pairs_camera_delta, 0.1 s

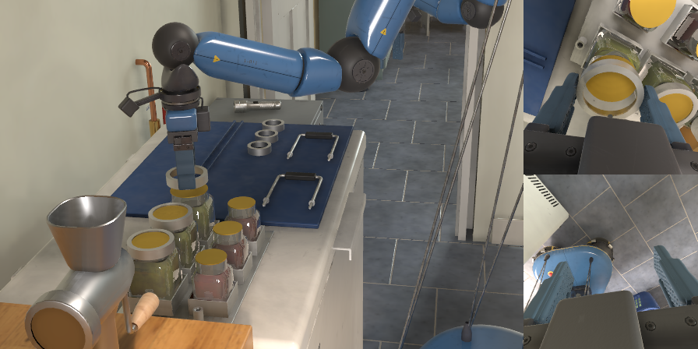R 346 -315 2184, 5 92 40, 62 -34 71, 94. L -129 -3 1377, 5 92 40, 7 39 -92, 71. Base. Camera 677, -5 -92 -40

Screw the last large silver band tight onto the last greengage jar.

R: position x=+0 y=+0 z=+1 | L: position x=+1 y=+0 z=+0 rotation rx=-0.3 ry=-0.7 rz=-0.2 grip=-10 | base forward=+0 left=+0 turn_left=+0.0
